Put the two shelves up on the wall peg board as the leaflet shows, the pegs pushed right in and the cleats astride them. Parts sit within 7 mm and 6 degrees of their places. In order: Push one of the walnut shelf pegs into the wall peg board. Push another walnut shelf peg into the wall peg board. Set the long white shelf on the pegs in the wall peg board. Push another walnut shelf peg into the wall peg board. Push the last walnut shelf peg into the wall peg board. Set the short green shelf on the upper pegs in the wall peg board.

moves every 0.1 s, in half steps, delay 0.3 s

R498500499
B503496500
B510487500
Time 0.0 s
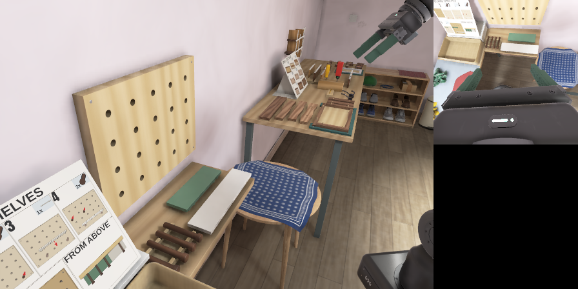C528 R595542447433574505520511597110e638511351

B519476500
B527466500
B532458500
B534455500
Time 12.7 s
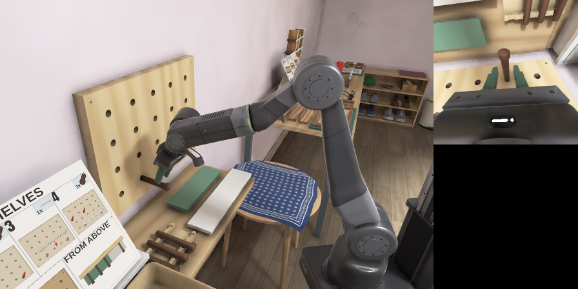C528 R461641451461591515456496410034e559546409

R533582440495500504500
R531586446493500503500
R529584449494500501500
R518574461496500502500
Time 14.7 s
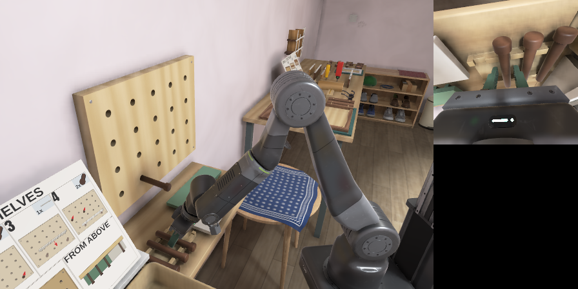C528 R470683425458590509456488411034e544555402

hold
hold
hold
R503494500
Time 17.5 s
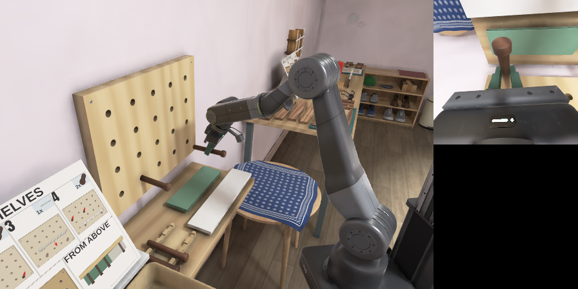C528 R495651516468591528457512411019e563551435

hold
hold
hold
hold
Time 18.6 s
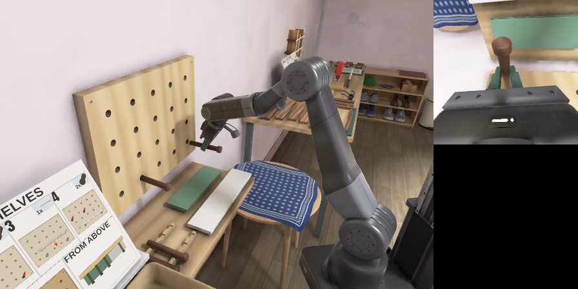C528 R492650520469590529457514411019e560554438

R483500507
R480498508
R476498510
R465496514
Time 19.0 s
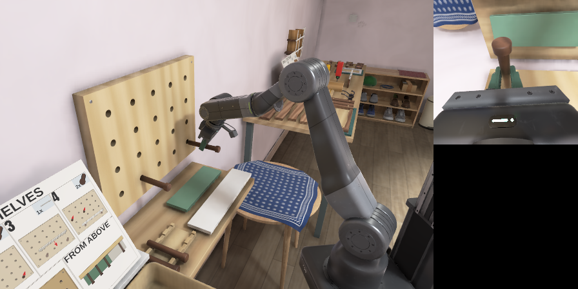C528 R489650521469590529457514411019e559555439

R458500517502500504500
R459502515
R470502511
hold
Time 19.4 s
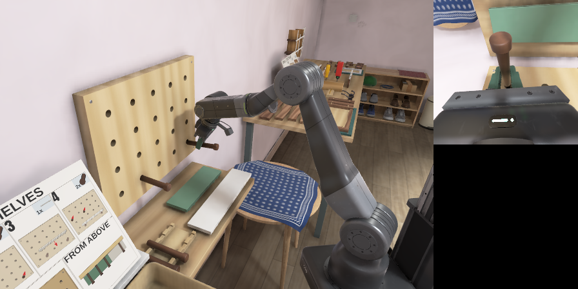C528 R485650523470591528457514411019e556557441

hold
hold
R501500498
R509498494
R509498494503500507500
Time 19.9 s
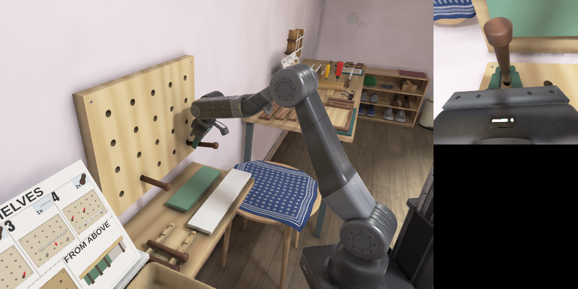C528 R482650525469591529457514411019e553559442

R506496495504498508500
R504496498506498509500
R504496498505500511500
R502496497505500511500
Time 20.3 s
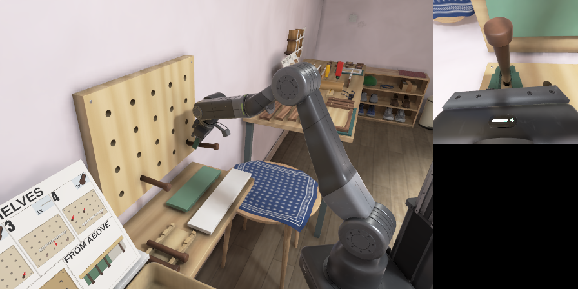C528 R483650524466589530457513411019e555558441

R502498497503498510500
R501498498504498508500
R501498498504500508500
R501496498
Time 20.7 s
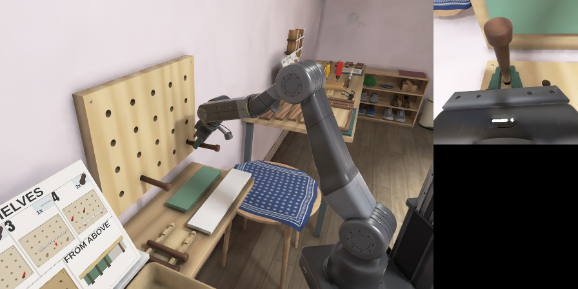C528 R483650524459585533456513411019e557556440

hold
hold
hold
R497498500
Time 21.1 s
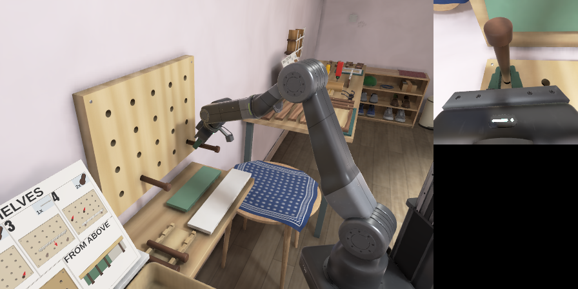C528 R483650524455583535456513411019e558555439

R493498503
R490498503
R490496503502498501500
hold
R500500500
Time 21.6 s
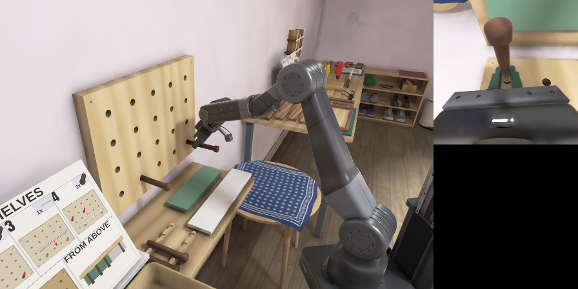C528 R482650525456583534456513411019e558556440

hold
hold
R493498503
R484498505
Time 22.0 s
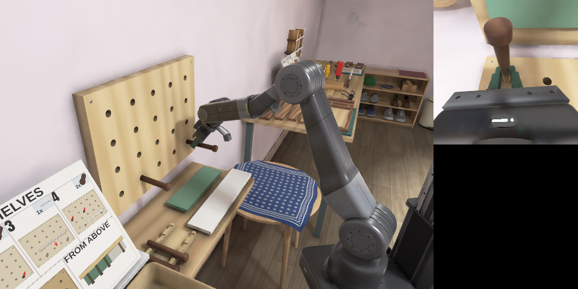C528 R481650525455582535457514411019e557556440

R480500508
R485500507
R493500503
hold
hold
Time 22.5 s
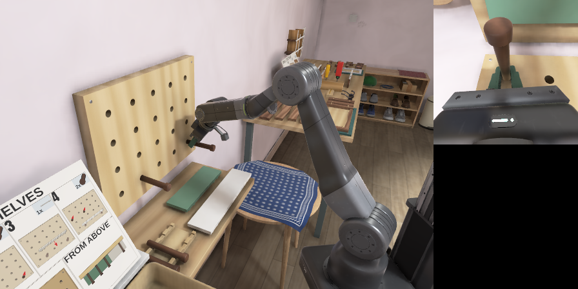C528 R478650527455582535457514411019e555558442

R501500498500500500515
hold
hold
hold
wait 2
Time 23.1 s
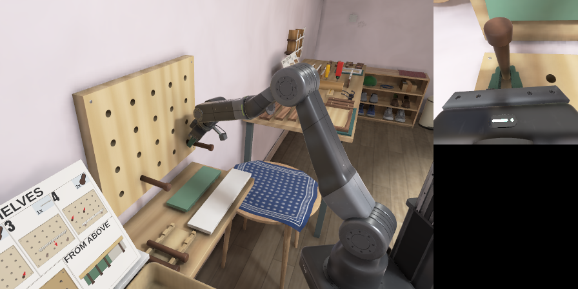C528 R477650527455582535457514411019e554559442

R502496497498500499500
R509496494498502496500
R517496493497502490500
R523496489495502489500
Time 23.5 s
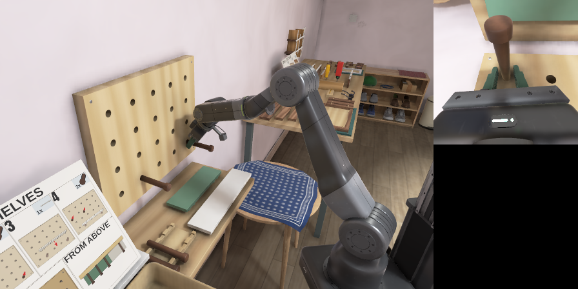C528 R477650527455582534457514411034e554559442

R523498489495502489500
R520498490497502490500
R517498490497500490500
R512498494497500493500
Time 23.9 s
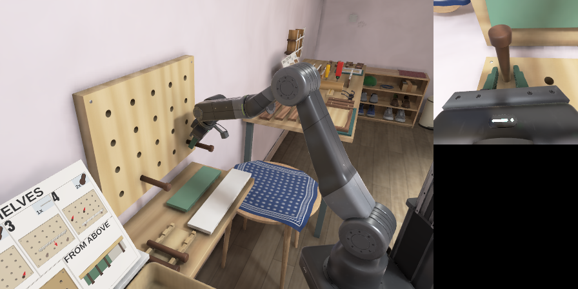C528 R480650526461586532456514411034e555558441

hold
hold
R501498498500500500466
hold
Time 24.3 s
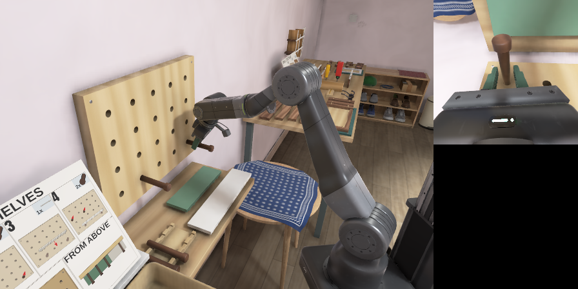C528 R483650524466589531457514411034e555558441

hold
hold
hold
hold
hold
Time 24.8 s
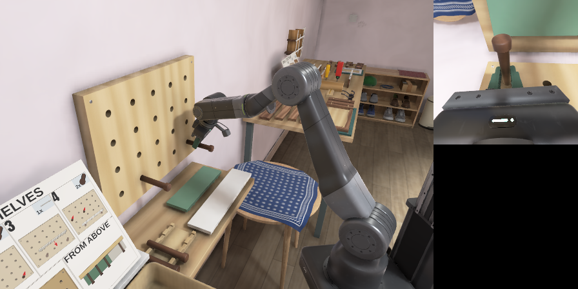C528 R483650524466589531457514411019e555558441

R497498500
R490498503
R488498503
R490498503
hold
R497498500
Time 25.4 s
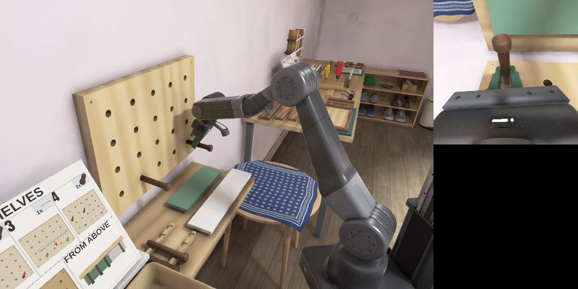C528 R481650525467589530457514411019e554558441

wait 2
R497498500500500503540
R497498500500500503540
R497498500502500501540
R497498500502500501540
R501498498502500501540
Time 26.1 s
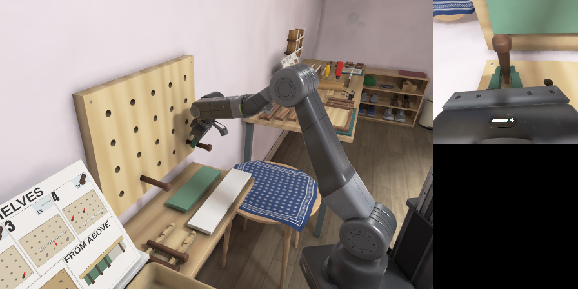C528 R481650525467589530457514411019e553559442

R504498498502500501540
R504498498500500500540
R503496500500500500524
hold
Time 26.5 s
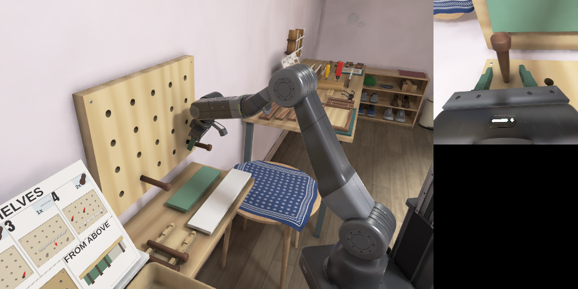C528 R480650526466589531457514411064e553559442

R501498498
R507486493
R519464484
R543456472499502502500
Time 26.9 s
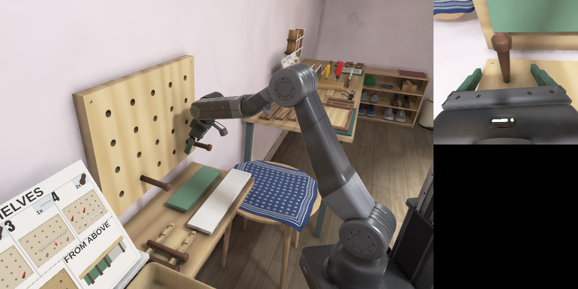C528 R480650526466589531457515411110e553559442

R569466459497504500500
R576488449493518503500
R563514444485540504500
R547534442478556504500
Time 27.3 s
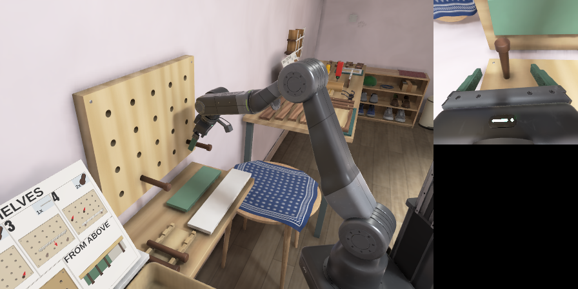C528 R489642520466589531455514412110e562552436

R536540447475562504500
R530540448475564504500
R528540448475564504500
R528540448476562505500
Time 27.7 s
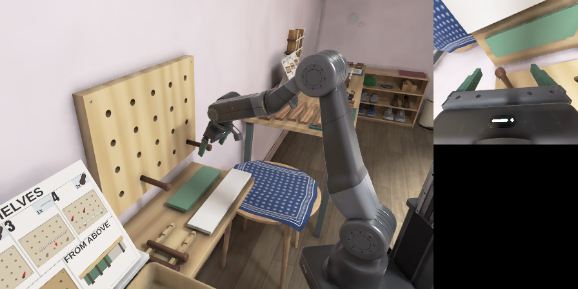C528 R499647509473592529429502429110e566548430

R529540447475562507500
R529538447475562507500
R528538448476562505500
R526538447475562504500
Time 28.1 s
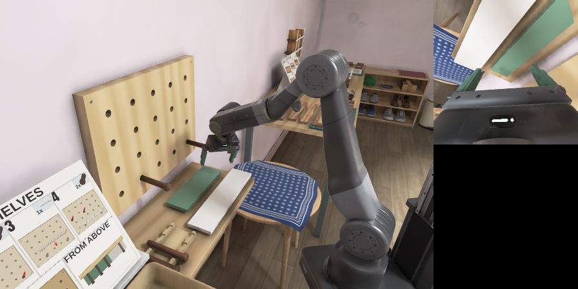C528 R505656498482596523405489472110e566547428

R526538447474562506500
R519540457481550506500
R510540473488532503500
R505532486493516500500
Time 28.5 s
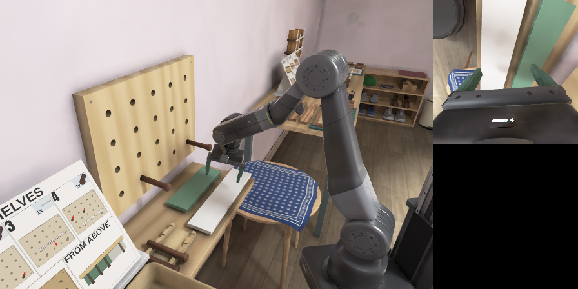C528 R511666485486598511405484528110e565547427

R502514494497506500500
hold
hold
hold
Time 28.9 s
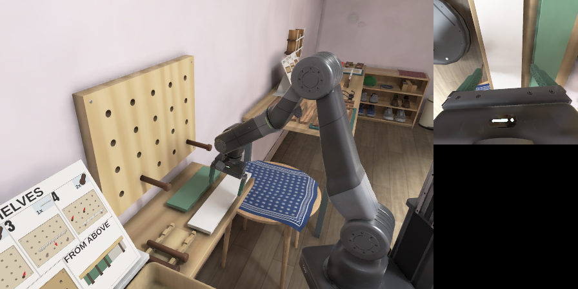C528 R512673482486599507411485543110e563549428

R500516500
R499532502
R497538500
R497536500
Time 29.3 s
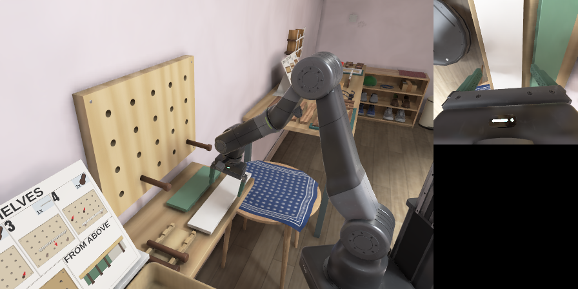C528 R512673481486599507411484544110e563549428

R497532500
R498524499
R501512498
R501502498
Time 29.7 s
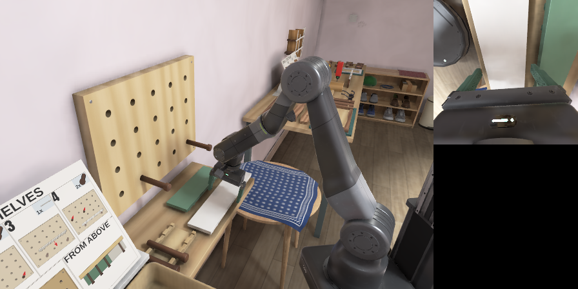C528 R511682482486599507411484544110e558552432

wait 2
R500498500500500500460
R501498498500500500460
R501500498500500500460
hold
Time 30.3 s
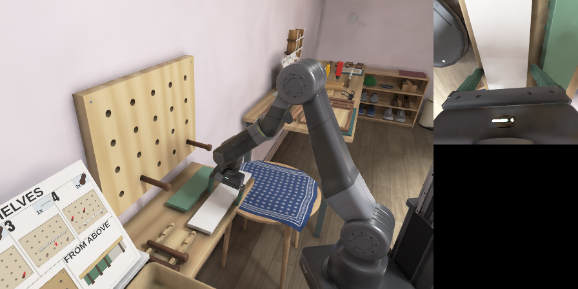C528 R511685482486599507411484543110e556554433

hold
R503498500500500500460
R503498500500500500490
R501498498500500500490
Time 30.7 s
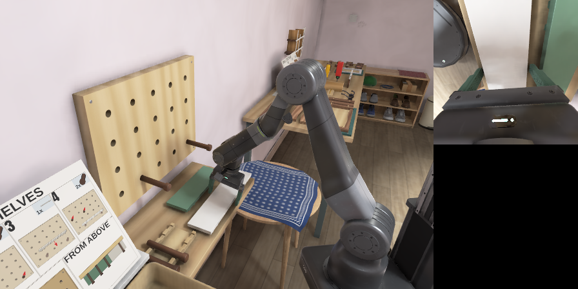C528 R511685482486599507411484544094e555554433

R502484497500500500490
R505460496
R502436497
R494416495
R485404494501500498500
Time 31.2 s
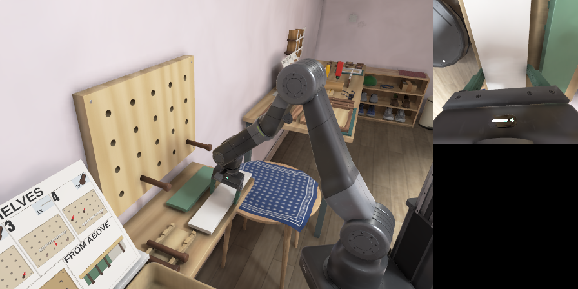C528 R511684482486599506411485543091e556554433

R476400492500500497500
R469400492
R466398493498500499500
R460402493498500496500
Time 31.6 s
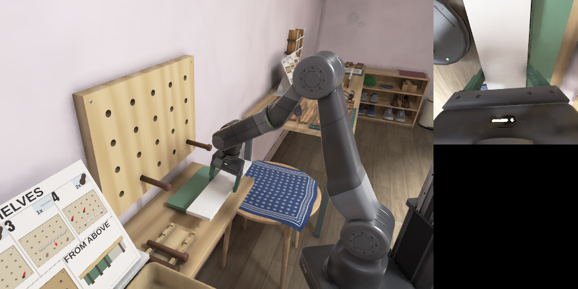C528 R510667481486599507411485543091e565547426

R451410496
R433432504500498497500
R415464512500498497500
R409494520498500499500
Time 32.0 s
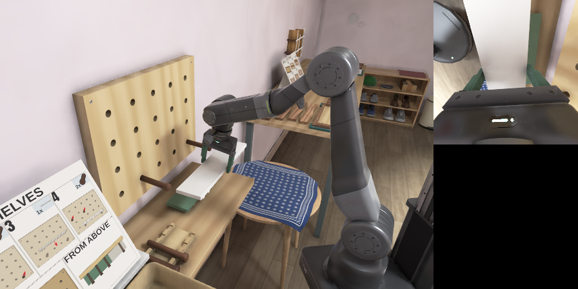C528 R502645480489599505411487544091e569544421

R418512522498500499500
R436518520
R454518516
R473510510
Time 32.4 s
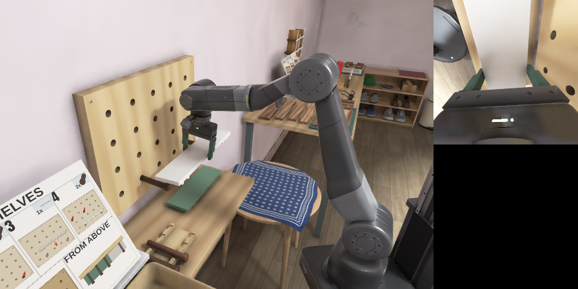C528 R482637484491600504410490543091e554553426

hold
hold
R504496498
hold
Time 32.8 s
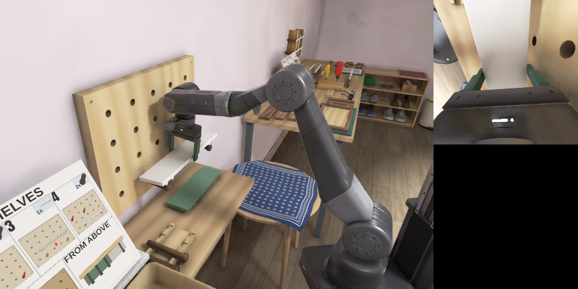C528 R473641487492600504410491543091e548557429

R503502500
R504510498
R504514498
R504514498
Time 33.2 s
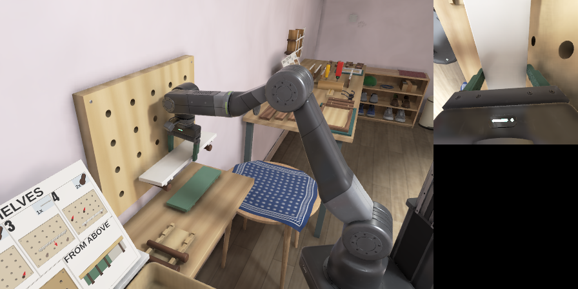C528 R473641487491600504410490543091e548557429

R504510498
hold
hold
hold
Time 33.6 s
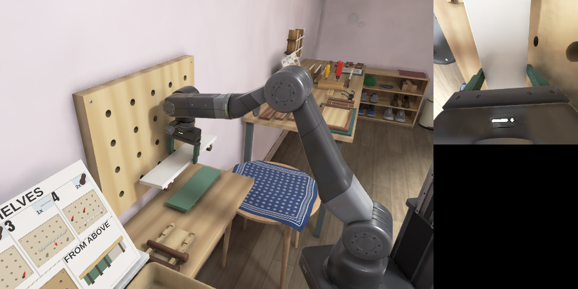C528 R473644487491600504410490543091e547558430

R501498498500500500510
hold
hold
hold
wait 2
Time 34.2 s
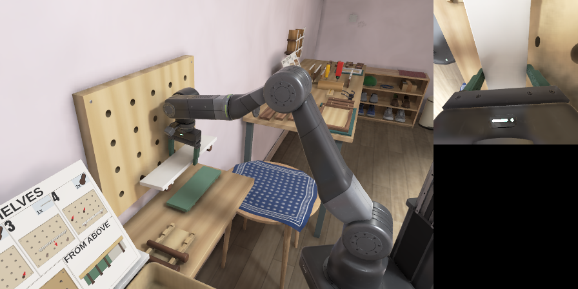C528 R473645487492600504410491543091e547558430

R504494498502500504500
R504488498506500512500
R505480496512500524500
R506474495515500533500
